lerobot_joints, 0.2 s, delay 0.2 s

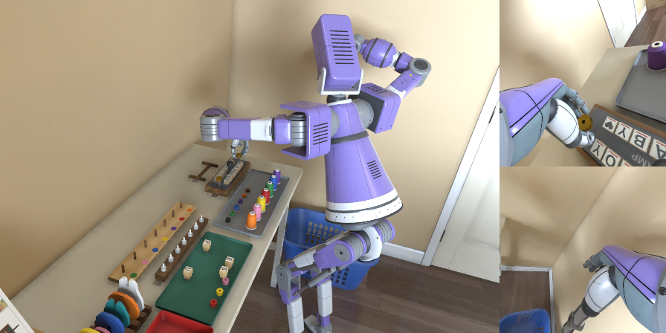R joints 31 111 19 113 100 -69 30, 452 -355 391, 0 0 -100, 100 0 0, 96, tips 15 -12 123, 21 106 124, 4 106 125, -13 107 122. L joints 106 42 -95 86 113 -53 -57, 518 104 70, -1 2 -100, -3 100 2, 33, tips 15 -23 125, 24 -71 126, 6 -71 126, -10 -40 66. Torso joints 412. Base. Camera -760 1061 893, 68 -55 -48, -59 -80 8
{"right_j1.pos": 31.2, "right_j2.pos": 110.5, "right_j3.pos": 19.2, "right_j4.pos": 112.6, "right_j5.pos": 100.5, "right_j6.pos": -69.0, "right_j7.pos": 29.9, "right_grip.pos": 100, "right_thumb_x.pos": 14.9, "right_thumb_y.pos": -12.0, "right_thumb_z.pos": 123.1, "right_index_x.pos": 21.1, "right_index_y.pos": 105.6, "right_index_z.pos": 124.2, "right_middle_x.pos": 3.9, "right_middle_y.pos": 106.3, "right_middle_z.pos": 125.3, "right_ring_x.pos": -12.5, "right_ring_y.pos": 106.7, "right_ring_z.pos": 121.6, "left_j1.pos": 105.7, "left_j2.pos": 42.4, "left_j3.pos": -95.2, "left_j4.pos": 85.7, "left_j5.pos": 112.9, "left_j6.pos": -52.8, "left_j7.pos": -57.2, "left_grip.pos": 34, "left_thumb_x.pos": 14.8, "left_thumb_y.pos": -22.8, "left_thumb_z.pos": 124.6, "left_index_x.pos": 23.5, "left_index_y.pos": -70.7, "left_index_z.pos": 125.6, "left_middle_x.pos": 5.8, "left_middle_y.pos": -70.7, "left_middle_z.pos": 125.6, "left_ring_x.pos": -9.9, "left_ring_y.pos": -40.5, "left_ring_z.pos": 65.7, "t1.pos": 412.0, "forward.pos": 0.0, "left.pos": 0.0, "turn_left.pos": 0.0}

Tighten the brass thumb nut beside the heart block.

{"right_j1.pos": 31.1, "right_j2.pos": 110.6, "right_j3.pos": 19.2, "right_j4.pos": 112.7, "right_j5.pos": 100.4, "right_j6.pos": -68.9, "right_j7.pos": 30.0, "right_grip.pos": 100, "right_thumb_x.pos": 14.9, "right_thumb_y.pos": -12.0, "right_thumb_z.pos": 123.1, "right_index_x.pos": 21.1, "right_index_y.pos": 105.6, "right_index_z.pos": 124.2, "right_middle_x.pos": 3.9, "right_middle_y.pos": 106.3, "right_middle_z.pos": 125.3, "right_ring_x.pos": -12.6, "right_ring_y.pos": 106.7, "right_ring_z.pos": 121.6, "left_j1.pos": 114.3, "left_j2.pos": 47.7, "left_j3.pos": -109.2, "left_j4.pos": 103.1, "left_j5.pos": 78.9, "left_j6.pos": -33.0, "left_j7.pos": 5.5, "left_grip.pos": 35, "left_thumb_x.pos": 15.2, "left_thumb_y.pos": -22.7, "left_thumb_z.pos": 124.6, "left_index_x.pos": 23.8, "left_index_y.pos": -70.7, "left_index_z.pos": 125.7, "left_middle_x.pos": 5.8, "left_middle_y.pos": -70.8, "left_middle_z.pos": 125.5, "left_ring_x.pos": -9.9, "left_ring_y.pos": -40.5, "left_ring_z.pos": 65.4, "t1.pos": 412.4, "forward.pos": 0.0, "left.pos": -0.1, "turn_left.pos": 0.0}
